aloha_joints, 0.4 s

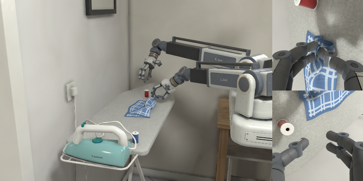R joints 33 93 238 36 -97 -99, 666 -399 1008, 26 53 -81, 27 77 58, 30, tips 0 -24 145, 12 23 147, -12 23 147. L joints -52 81 143 -42 -46 67, 574 -318 929, 75 -19 -64, -65 0 -76, 0, tips 0 8 144, 12 -7 146, -12 -8 146. Torso joints 659. Camera 209 1355 1451, 27 -92 -28, -96 -28 0
[-0.913, 1.421, 0.143, -0.727, -0.802, 1.174, 0.00, 0.000, 0.008, 0.144, 0.012, -0.007, 0.146, -0.012, -0.008, 0.146, 0.573, 1.629, 0.238, 0.627, -1.686, -1.731, 0.23, 0.000, -0.024, 0.145, 0.012, 0.023, 0.147, -0.012, 0.023, 0.147, 0.659]

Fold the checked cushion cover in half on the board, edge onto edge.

[-0.916, 1.411, 0.143, -0.734, -0.798, 1.185, 0.00, 0.000, -0.004, 0.139, 0.012, 0.002, 0.142, -0.012, 0.002, 0.142, 0.573, 1.629, 0.238, 0.627, -1.686, -1.731, 0.23, 0.000, -0.024, 0.145, 0.012, 0.022, 0.147, -0.012, 0.022, 0.147, 0.659]
